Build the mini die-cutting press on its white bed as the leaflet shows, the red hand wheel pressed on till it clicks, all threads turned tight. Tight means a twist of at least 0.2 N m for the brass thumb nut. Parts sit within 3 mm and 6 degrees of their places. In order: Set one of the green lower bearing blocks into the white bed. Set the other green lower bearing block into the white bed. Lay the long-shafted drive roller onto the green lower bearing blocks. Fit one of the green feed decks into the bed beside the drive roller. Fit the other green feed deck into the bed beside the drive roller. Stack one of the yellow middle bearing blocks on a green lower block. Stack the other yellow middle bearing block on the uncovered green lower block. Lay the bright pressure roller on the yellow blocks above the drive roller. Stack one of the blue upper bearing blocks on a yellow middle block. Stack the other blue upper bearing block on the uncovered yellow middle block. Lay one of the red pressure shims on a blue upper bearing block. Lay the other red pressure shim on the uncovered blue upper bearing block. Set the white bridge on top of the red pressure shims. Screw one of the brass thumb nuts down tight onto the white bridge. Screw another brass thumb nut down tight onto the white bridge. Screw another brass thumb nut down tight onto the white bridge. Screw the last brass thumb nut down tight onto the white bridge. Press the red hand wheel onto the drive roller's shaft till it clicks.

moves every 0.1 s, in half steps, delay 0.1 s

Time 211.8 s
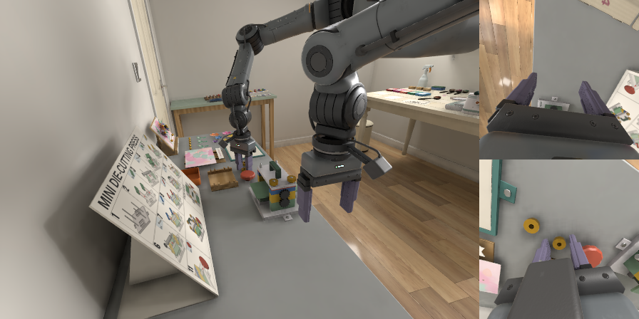C525 R499608454501600500576500435039e511488508 L543576344500600500403500474083e583474292

hold
hold
hold
R500496500500498500500
R500480500500490500500
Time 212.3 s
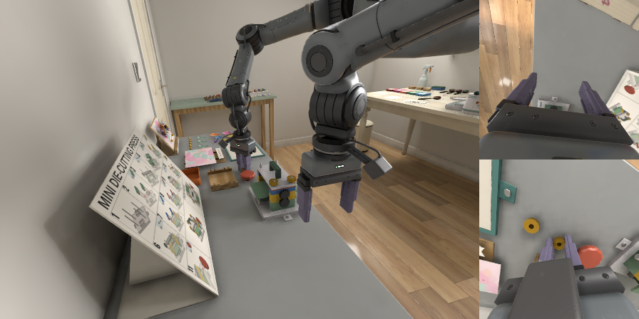C525 R499608454501600500576500435024e511488508 L543576344500600500403500474083e583474292

R501460498500478500500
R503438488500452500500
R508424479500428500500
R513426468500416500500e492450492
R518436457500414500500e491462479
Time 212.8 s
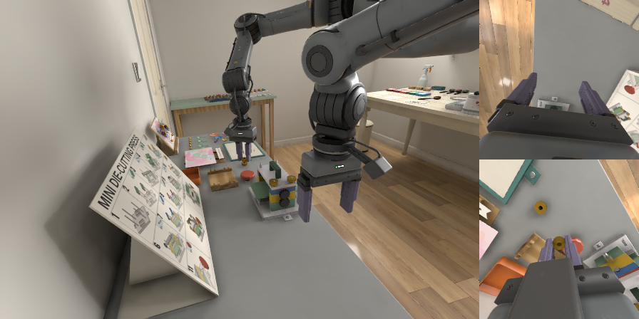C525 R500592451500600500597500474024e510479509 L543576344500600500403500474083e583474292

R521448448500414500500e490470462
R522458442501414498500e487468449
R526466436501412498500e488466439
R529474433500412500500
R528476427500414500500
